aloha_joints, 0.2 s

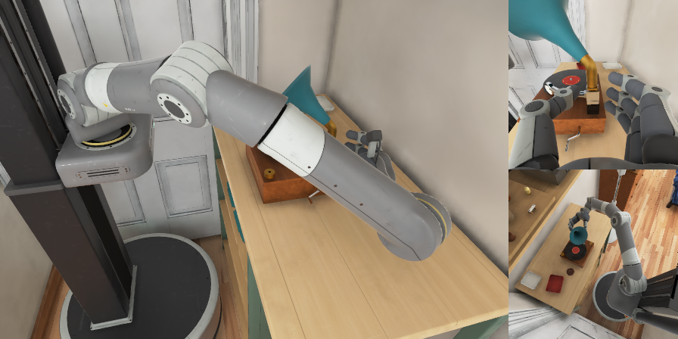R joints 54 66 23 59 -14 141 -89, 596 -210 147, 2 99 -16, 100 -3 -5, 48, tips 0 -37 176, 30 34 178, 0 34 178, -30 34 178. Torso joints 697. Base. Camera 282 -742 550, 17 77 -62, 98 -21 1
[0.938, 1.149, 0.408, 1.029, -0.239, 2.469, -1.560, 0.32, 0.000, -0.037, 0.176, 0.030, 0.034, 0.178, 0.000, 0.034, 0.178, -0.030, 0.034, 0.178, 0.697, 0.000, 0.000, 0.000]

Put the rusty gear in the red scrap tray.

[0.969, 1.196, 0.454, 0.929, -0.360, 2.567, -1.591, 0.31, 0.000, -0.038, 0.176, 0.030, 0.034, 0.178, 0.000, 0.034, 0.178, -0.030, 0.034, 0.177, 0.697, 0.000, 0.000, 0.000]
